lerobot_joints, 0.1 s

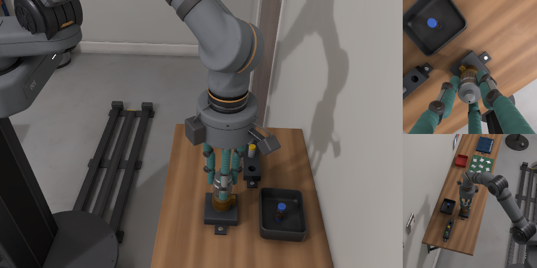R joints -13 46 47 82 -16 61 128, 583 -197 95, 0 1 -100, 5 -100 -1, 36. Torso joints 808. Camera 569 -668 637, -4 75 -66, 100 6 0
{"j1.pos": -13.1, "j2.pos": 45.6, "j3.pos": 46.6, "j4.pos": 81.6, "j5.pos": -15.7, "j6.pos": 60.6, "j7.pos": 128.0, "grip.pos": 28, "t1.pos": 808.0}

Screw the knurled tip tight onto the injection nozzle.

{"j1.pos": -12.9, "j2.pos": 45.1, "j3.pos": 46.9, "j4.pos": 81.0, "j5.pos": -16.3, "j6.pos": 61.4, "j7.pos": 128.9, "grip.pos": 0, "t1.pos": 808.1}
